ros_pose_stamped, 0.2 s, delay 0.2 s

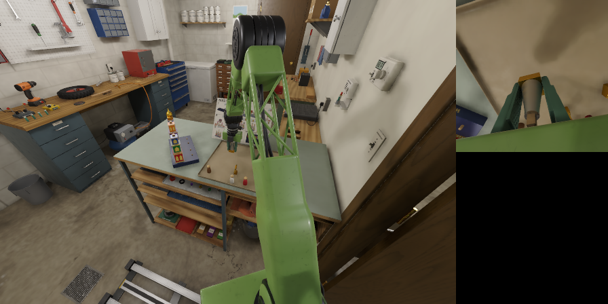R 823 -59 57, 0 0 -100, -55 -84 0, 35. Base. Head -14 38. Camera 24 173 691, 77 -20 -61, -25 -97 0
pose: {position: {x: 0.8231, y: -0.0587, z: 0.0571}, orientation: {x: 0.958, y: -0.286, z: -0.002, w: 0.000}}
gripper: {position: 0.0353}
base: {forward: 0.0000, left: 0.0000, turn_left: 0.000}
head: {pan: -0.250, tilt: 0.661}

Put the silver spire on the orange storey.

pose: {position: {x: 0.8606, y: 0.0003, z: 0.1126}, orientation: {x: 0.979, y: -0.202, z: 0.000, w: 0.001}}
gripper: {position: 0.0000}
base: {forward: -0.0001, left: -0.0002, turn_left: 0.000}
head: {pan: -0.252, tilt: 0.660}
